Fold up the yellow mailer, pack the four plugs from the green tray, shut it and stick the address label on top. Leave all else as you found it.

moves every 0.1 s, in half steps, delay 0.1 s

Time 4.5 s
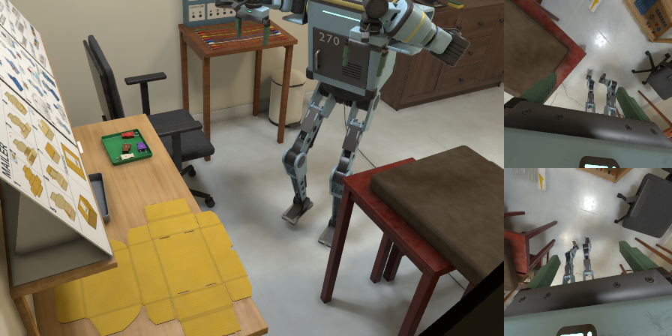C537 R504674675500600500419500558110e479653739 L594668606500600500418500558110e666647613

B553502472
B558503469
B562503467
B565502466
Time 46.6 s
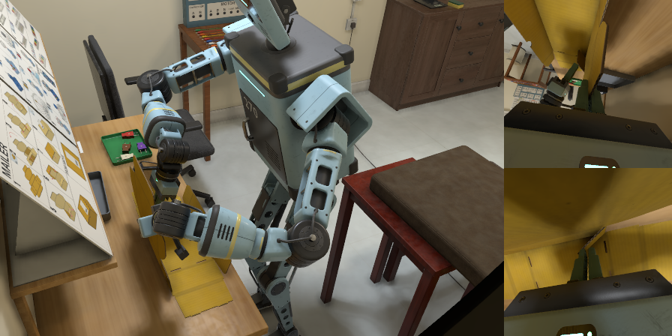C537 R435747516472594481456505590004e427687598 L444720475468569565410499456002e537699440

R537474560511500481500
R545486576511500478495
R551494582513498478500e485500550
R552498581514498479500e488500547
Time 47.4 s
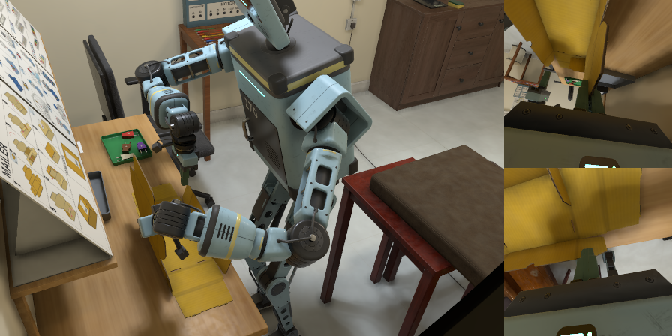C537 R457743546498600494456504590000e422687616 L444720475468569565410499456002e537699440

R534518536
hold
R500500500
hold
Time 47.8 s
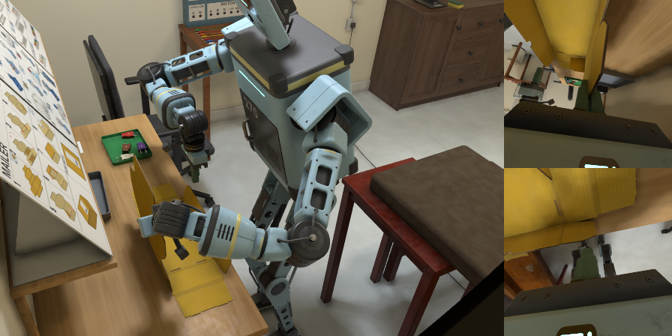C537 R463746553501600497456503590000e423690620 L444720475468569565410499456002e537699440

R499506498
R504534500
R509564500e512528501
R499562503e508524507
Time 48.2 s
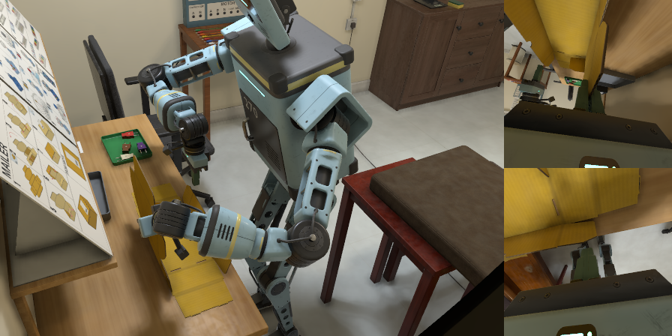C537 R464751553501600497456503590000e423692620 L444720475468569565410499456002e537699440

R481542503
R467520501
R456502498
R450496490
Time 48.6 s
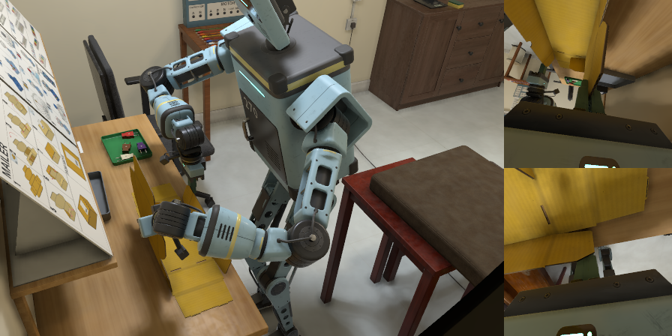C537 R459759554501600497456503590000e424695623 L444720475468569565410499456002e537699440

R449496479
R453494465
R459492456501500497500
R472492445e502488454
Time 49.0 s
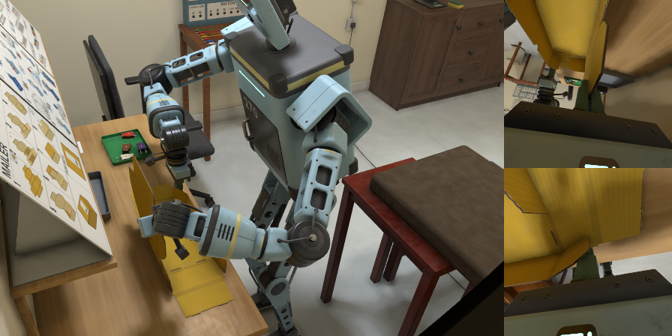C537 R448758548502600497456503590000e423693623 L444720475467569565410499456002e537699440

R487494439503500496500e505490444
R502498438503500496500
R511502438501500497500
R523506444501500497500
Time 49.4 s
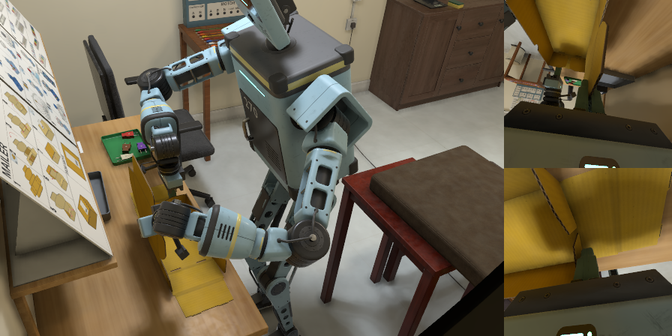C537 R446757536505600499456503590000e424691611 L444720475467569565410499456002e538699440

R535510451501500497500
R543514465
R543514478
R532512488
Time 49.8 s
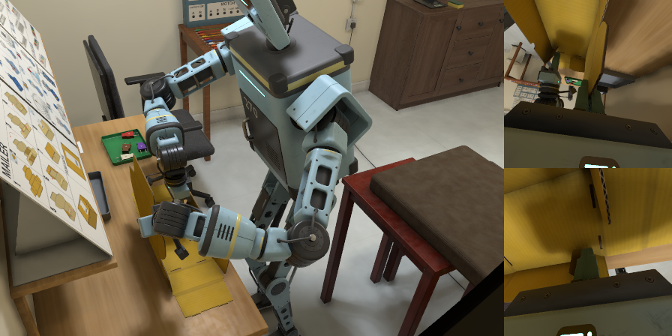C537 R454759526506600499456503590000e429694600 L444720475468569565410499456002e537699440

R520504495
R506478499
R497448499e487468497
R490434498501500502500
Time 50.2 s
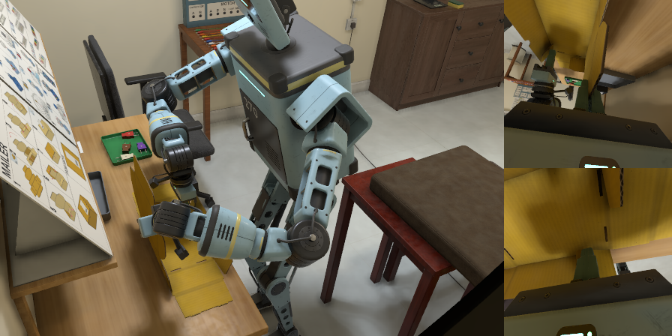C537 R457756525506600499456503590000e430695598 L444720475468569565410499456002e537699440

R489434496
R490436498501500502500
R489438501501496502520
R475458522501480502500
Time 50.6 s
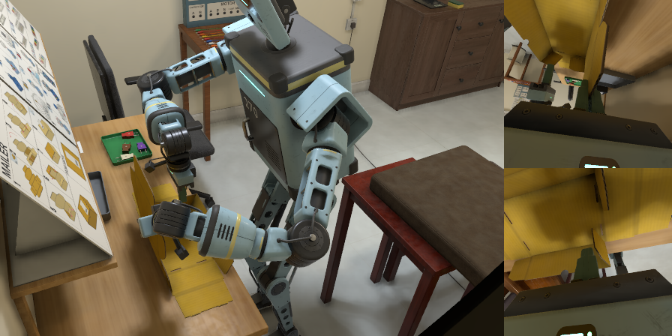C537 R455741525504600499456503590000e427687597 L444720475468569565410499456002e537699440

R462478544500462500532
R455488557500454500500
R456492558500452500526
R463502559500452500500e481484564
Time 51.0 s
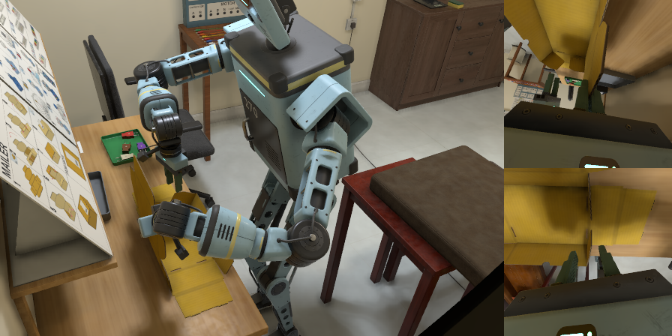C537 R447736535504600500432502574046e423682606 L444720475468569565410499456002e537699440

R466510562500452500526
R470516565500452500500
R474520565500452500512
R478526563500454500500
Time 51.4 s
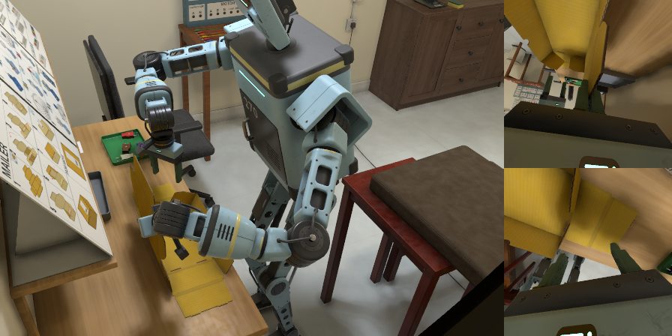C537 R441738549504600501410503544086e420680621 L444720475468569565410499456002e537699440

R478528563500454500500
R481530564500452500500
R483534563500452500500
R483540560500452500500
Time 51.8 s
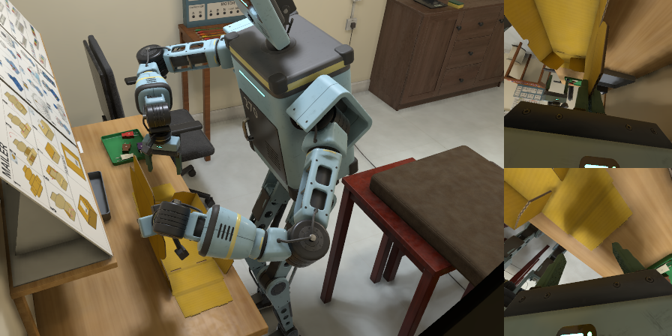C537 R437745563503600501401503510086e420681635 L444720475468569565410499456002e537699440

R484544553499452498500
R488550542499452498500e508504538
R491558531500456500500
R494556514498462501500
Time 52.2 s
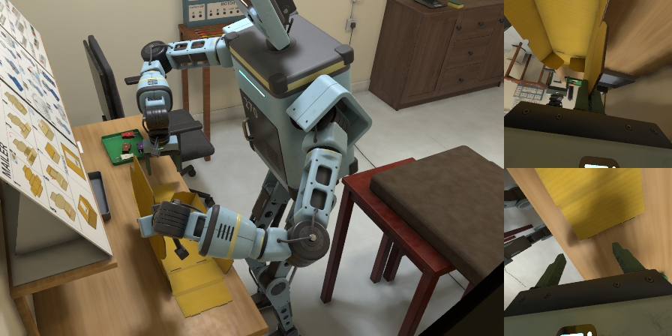C537 R434755574504600501404504474086e422682646 L444720475468569565410499456002e537699440

R497550504500468500500
R499538498500482500500
R499526498
R500512500
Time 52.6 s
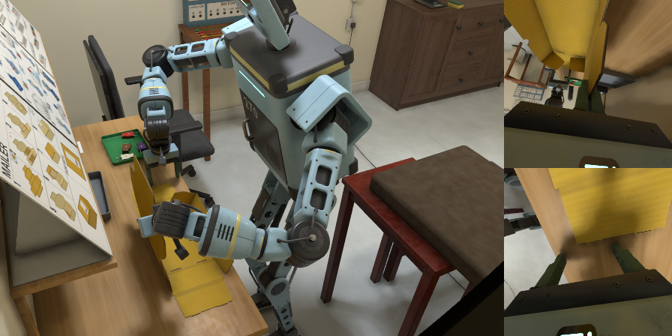C537 R433765575503600501410504456086e423686647 L444720475468569565410499456002e537699440

hold
hold
R509506495 L504514500
R515506490501504497500 L508514503
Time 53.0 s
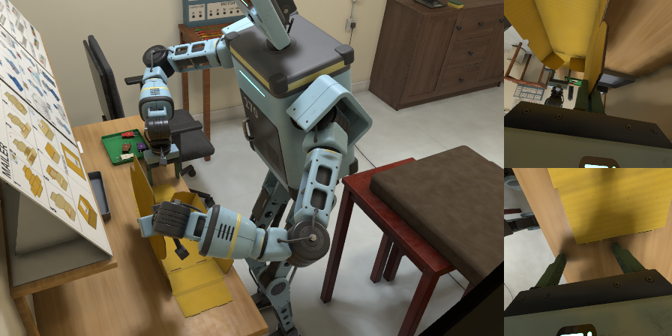C537 R433765575502600501410502456086e423686647 L445720475468569565410499456002e537699440

R519504484 L509514504
R519504479 L509514504
R513504482 L511514504
R508504489 L511514504
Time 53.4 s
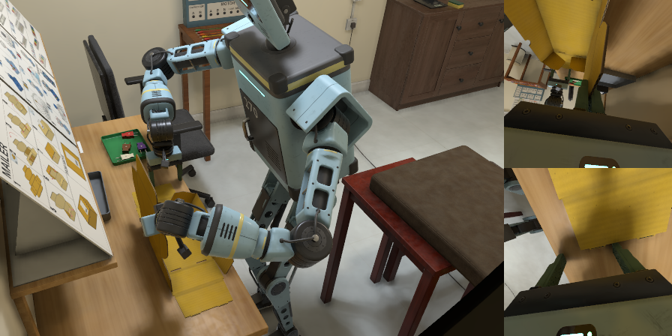C537 R436765573502600501409502458086e423687644 L446720476467569564410498456002e539699440

L509514504
R506502490 L509514504
R508496489498496496500
R509490487494496496500
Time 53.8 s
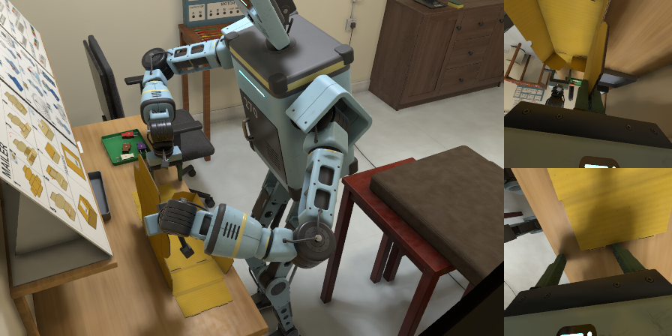C537 R436765573502600502409502459086e423687644 L447720476466569564410498456002e541699439

R506482486485496497500 L504514503
R507478483478496496500
R507478483474498493500
R510480479470498490500
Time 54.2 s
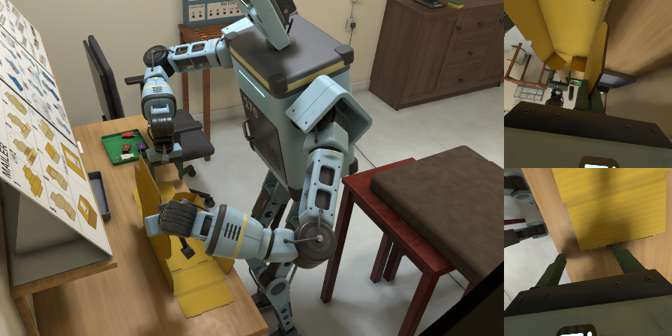C537 R437762571503600492409500459086e424687648 L448720476467569564410498456002e541699439

R511482477468496489500
R511484474468496489500e512496537
R514488470467498488500
R518492464465498489500
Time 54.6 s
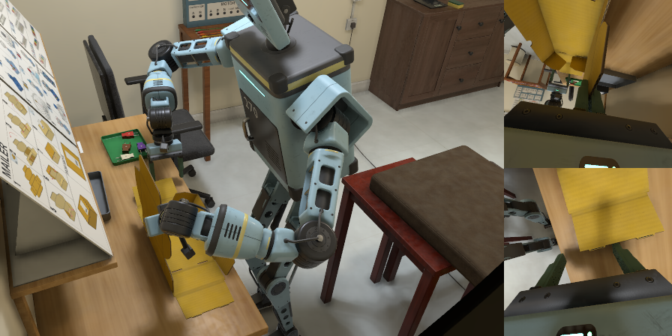C537 R438758569509595470408497460086e427686658 L448720476467569564410498456002e541699439

R521496458468500494500
R525496452475502499500
R526486446484504504500
R526472446490506507500
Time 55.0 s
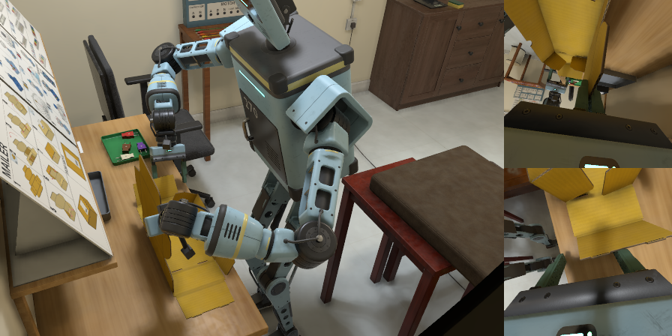C537 R442757560510587452408490463086e429689661 L448720476467569564410498456002e541699439

R527458443493506513500
R526452446497508517509
R531456451506508521500
R536464457515506526514
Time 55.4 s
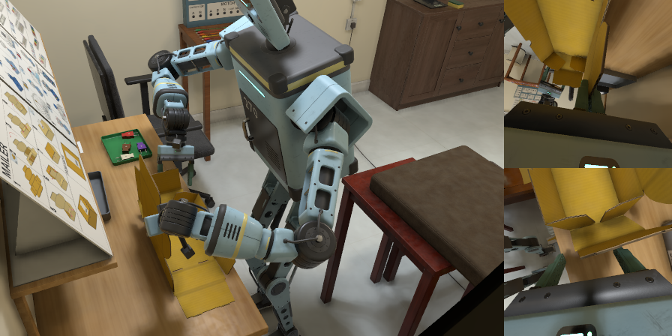C537 R447748549498586449407479469094e427693652 L448720476467569564410498456002e541699439

R536476461521506528500e482502381
R534488465523506527500e492498374
R528498466523504527500
R522502469524502526500
